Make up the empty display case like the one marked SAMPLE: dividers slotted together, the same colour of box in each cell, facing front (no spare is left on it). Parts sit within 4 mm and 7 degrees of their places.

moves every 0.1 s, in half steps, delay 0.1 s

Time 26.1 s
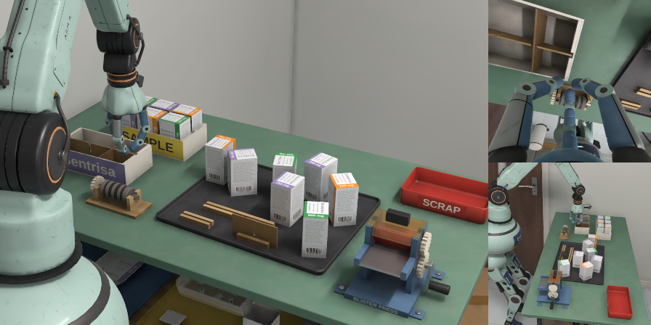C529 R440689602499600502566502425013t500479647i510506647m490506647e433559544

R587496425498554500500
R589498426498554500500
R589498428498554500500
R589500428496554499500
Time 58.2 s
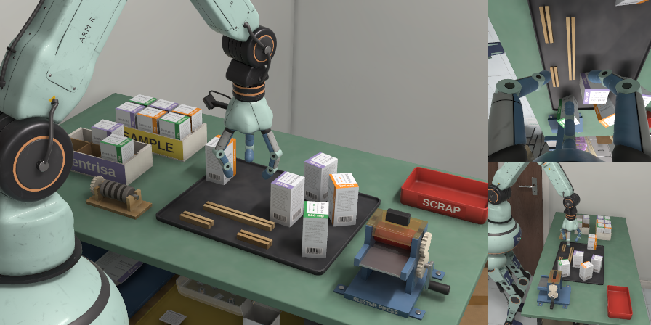C529 R506679562500600501589499545066t500459646i535520646m465520646e460554522

R604504433498506500500
R599510436499504498500
R589512442499504498500
R564516459
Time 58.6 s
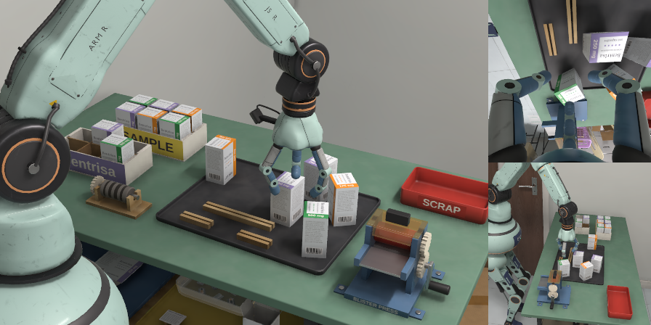C529 R527681548500600500591500542066t500459646i535520646m465520646e471559517

R539518475
R517512492500500498500
hold
R500500500
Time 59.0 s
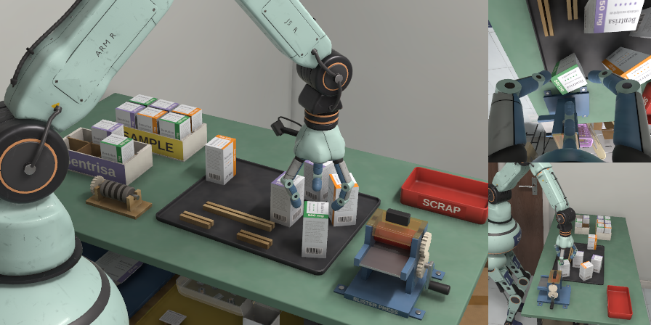C529 R532683544501600500591499541066t500459646i535520646m465520646e475561516

hold
R500502500
R500514500
R499528498500502500500
R499532498
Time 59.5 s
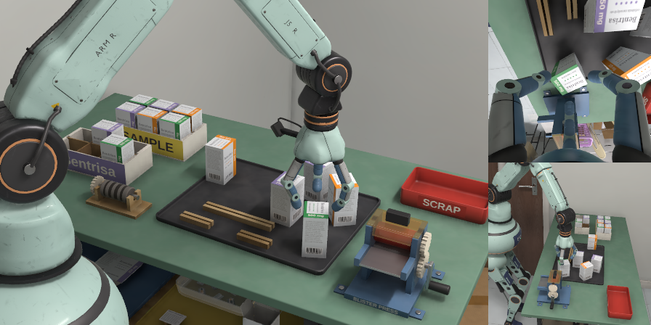C529 R532685544501600500591499541066t500459646i535520646m465520646e476563517

R500528498
R500518500
hold
hold
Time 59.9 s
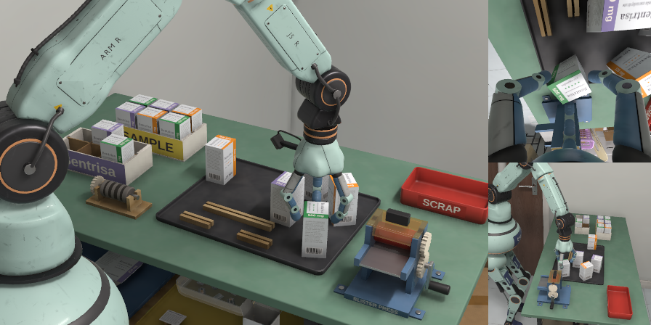C529 R532690544501600500591499541066t500459646i535520646m465520646e478565518

R500500500
Rt500505500i495498500m505498500
Rt500511500i490494500m510495500
Rt500511500m510494500
Rt500501500i499499500m502499500
